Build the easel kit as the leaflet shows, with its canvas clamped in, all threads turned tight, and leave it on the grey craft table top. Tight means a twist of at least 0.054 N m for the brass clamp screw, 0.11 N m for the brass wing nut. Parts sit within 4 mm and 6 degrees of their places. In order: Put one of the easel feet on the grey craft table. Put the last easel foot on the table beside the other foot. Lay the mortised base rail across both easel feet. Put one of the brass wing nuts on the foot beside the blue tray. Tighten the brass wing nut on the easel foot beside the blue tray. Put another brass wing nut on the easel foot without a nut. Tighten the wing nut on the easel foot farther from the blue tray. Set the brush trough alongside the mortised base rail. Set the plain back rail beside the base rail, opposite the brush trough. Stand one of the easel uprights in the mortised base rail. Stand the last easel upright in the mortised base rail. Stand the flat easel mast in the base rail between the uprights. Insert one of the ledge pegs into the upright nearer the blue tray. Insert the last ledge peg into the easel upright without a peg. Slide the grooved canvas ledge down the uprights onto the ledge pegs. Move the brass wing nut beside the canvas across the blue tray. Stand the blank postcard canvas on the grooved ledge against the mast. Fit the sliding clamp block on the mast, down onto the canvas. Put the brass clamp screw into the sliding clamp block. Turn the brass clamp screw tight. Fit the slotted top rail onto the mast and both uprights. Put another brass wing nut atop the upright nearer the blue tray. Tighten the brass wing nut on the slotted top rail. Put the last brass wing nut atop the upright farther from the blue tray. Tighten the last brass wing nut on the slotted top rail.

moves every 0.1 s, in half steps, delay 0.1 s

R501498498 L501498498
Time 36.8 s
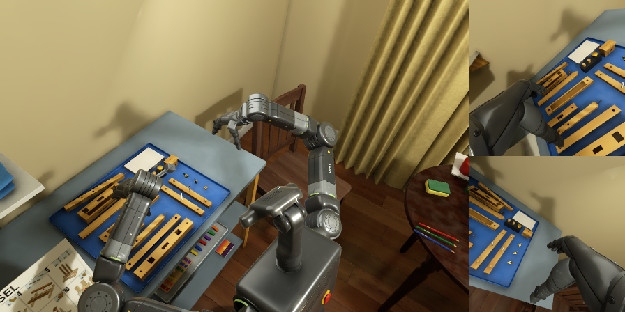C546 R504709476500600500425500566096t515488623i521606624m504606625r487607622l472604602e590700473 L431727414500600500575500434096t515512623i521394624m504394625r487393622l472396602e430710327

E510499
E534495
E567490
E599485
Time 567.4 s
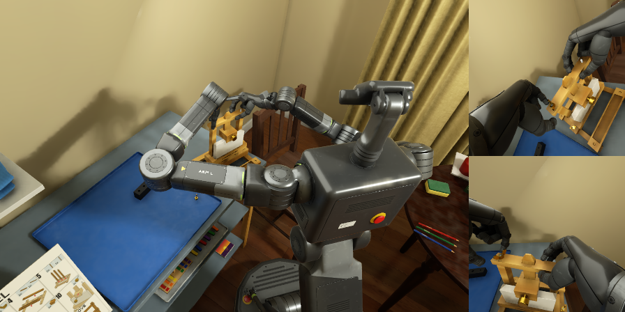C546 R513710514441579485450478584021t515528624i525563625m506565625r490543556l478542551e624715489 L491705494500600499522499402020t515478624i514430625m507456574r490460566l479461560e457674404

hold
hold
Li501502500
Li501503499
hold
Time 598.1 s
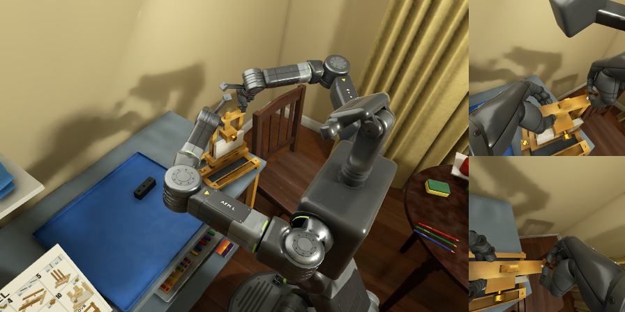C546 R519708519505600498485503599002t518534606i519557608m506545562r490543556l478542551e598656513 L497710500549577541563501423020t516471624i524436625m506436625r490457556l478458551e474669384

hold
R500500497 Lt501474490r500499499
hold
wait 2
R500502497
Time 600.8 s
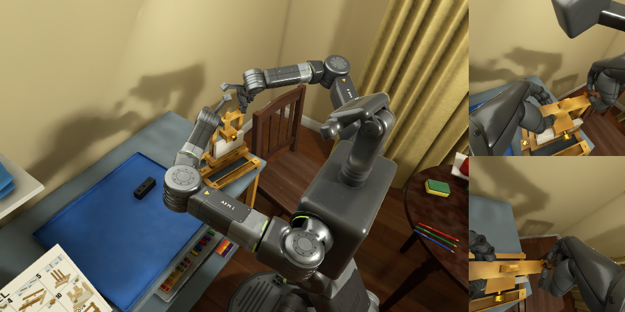C546 R519707519504600498485502599010t518529607i518564608m506544574r490541564l478540558e599656513 L497710500549577541564501423020t516471624i524436625m506436625r490457556l478458551e474669384

R500466497r500500502
R500476497r500499501
R500488497l500499501
hold
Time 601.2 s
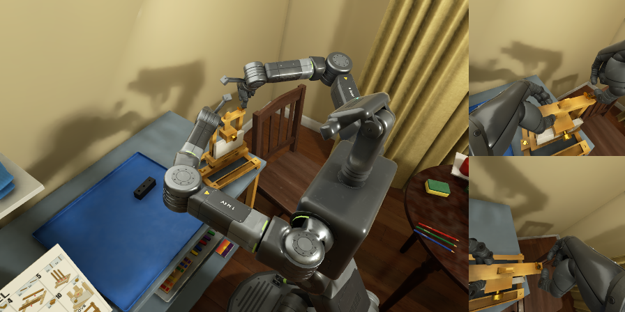C546 R519701519504600498485502599010t518529607i518564608m506543574r490541566l479540559e599653512 L497710500549577541564501423020t516471624i524436625m506436625r490457556l478458551e474669384

hold
hold
Rt500497504i499504506
Rt500487513i497517515
Rt501472517i497531516
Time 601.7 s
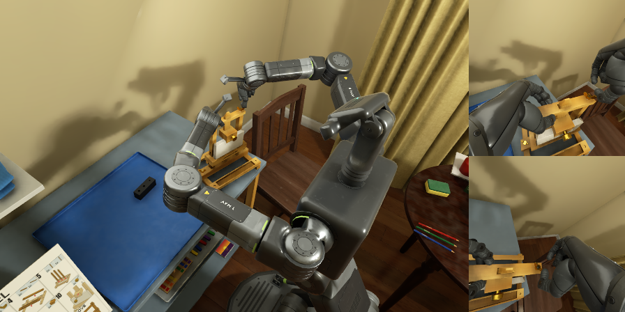C546 R519700519504600498485502599013t518527609i517567612m506543574r490540566l478539560e599652512 L497710500549577541564501423020t516471624i524436625m506436625r490457556l478458551e474669384

Rt500469512i499534508
Rt499474504
Rt497486499i501509498
Rt497493498 Lt499474491
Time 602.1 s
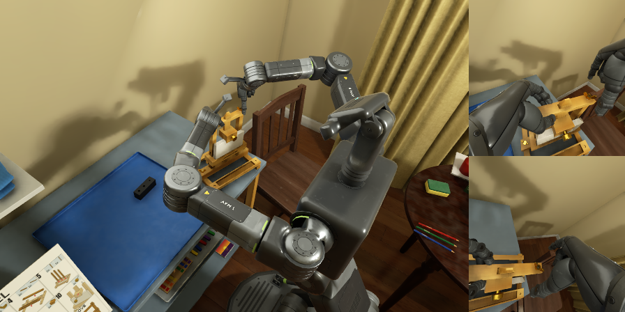C546 R519700519504600498485502599067t517492624i515604624m506543574r490540566l478539560e599652512 L497710500549577541564501423020t516471624i524436625m506436625r490457556l478458551e474669384

Ri500501500
hold
Rt500499500
hold
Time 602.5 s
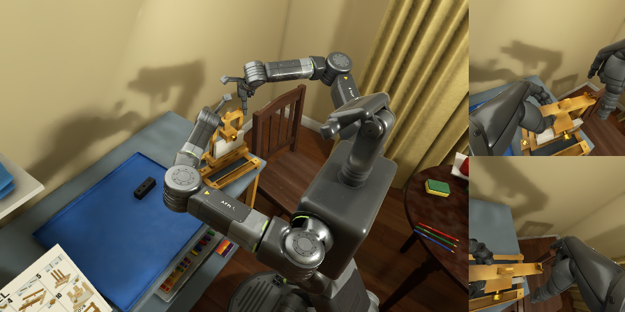C546 R519700519504600498485502599072t515488623i515606624m506543574r490540566l478539560e599652512 L497710500549577541564501423020t515471624i524436625m506436625r490457556l478458551e474669384

hold
R500498497500490500500t500508502i500498501
R501496496500478500500t500512502i500492502
R504496496500460500500i500489502
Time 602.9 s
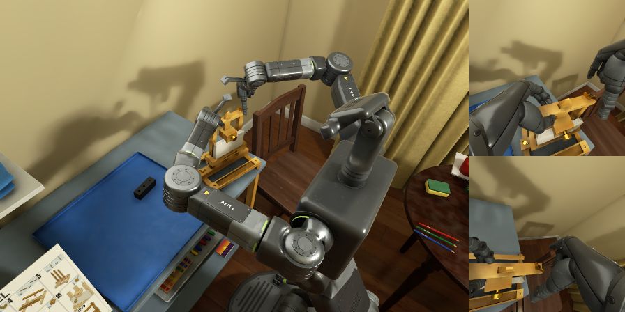C546 R519700519504600498480503598067t515492624i515604624m506543574r490540566l478539560e599653512 L497710500549577541564500423020t515471624i524436625m506436625r490457556l478458551e474669384

R504496496499444501500t500511500i500488501
R505496494499432501500t500509499i500489499
R505496494500428503500t500509499i500491499e564520505
R505496494500428503500t500510500i500490500e558520502
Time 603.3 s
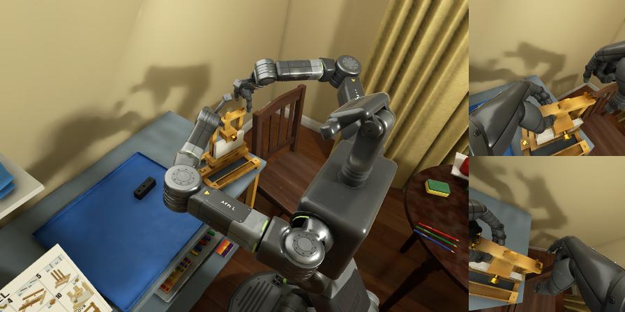C546 R520700518504600499444503583045t515506625i515588625m506543574r490540566l478539560e608656513 L497710500549577541564501423020t515471624i524436625m506436625r490457556l478458551e474669384

R504496496499428501500t500512500i500487500e551520501
R504496496499426501500t500511500i500488500
R504494496500426503500t500508500i500495500
R505496494500426503500t500501500i500496500
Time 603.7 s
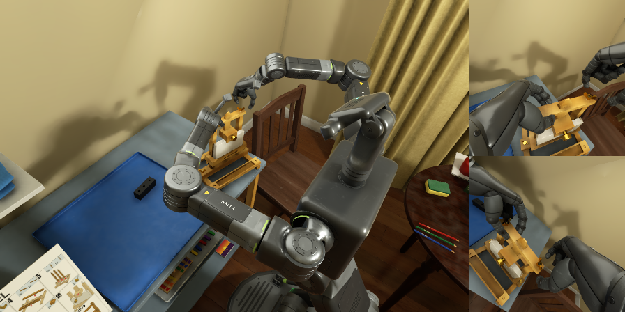C546 R521700518503600500411502545025t515519624i515574625m506543574r490540566l478539560e618660514 L497710500549577541564500423020t515471624i524436625m506436625r490457556l478458551e474669383

R505496494499426501500t500502500
R505496494499426501500i500497500
R504496496499428501500t500507499i500493499m500500498r500500498l501501498e493506502
R504498496499430501500t500501500i500499500m500500501r500500501l501500500
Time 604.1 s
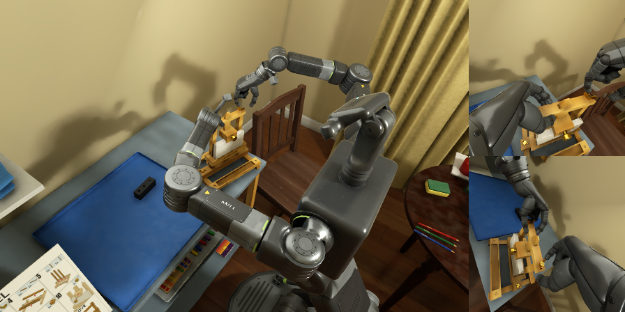C546 R522699517501600501400501495021t515521624i515571625m506543574r490540566l478539560e621663514 L497710500549577541564501423020t515471624i524436625m506436625r490457556l478458551e474669383

R504496496499434501500i500501500m500500501r500500501
R503496494500448503500l500500501
R503496494500464503500
R503498497500482500500
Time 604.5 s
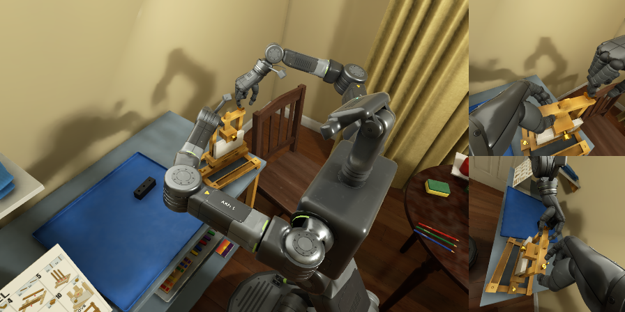C546 R522699517500600500410500456020t515522624i515571625m506543574r490540566l479539560e617664514 L497710501549577541564500423020t515471624i524436625m506436625r490457556l478458551e474669383

hold
R500498497
hold
hold
R500518497
